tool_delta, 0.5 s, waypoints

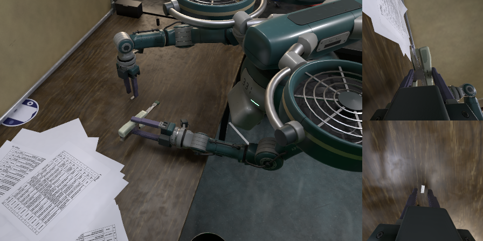R -197 801 860, 0 100 0, -82 0 57, 27. L -159 758 647, -96 -4 29, 7 -99 10, 46. Camera 834, 0 75 66, 100 0 0

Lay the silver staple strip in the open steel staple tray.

R500500519499500504493 L500500500500500500491
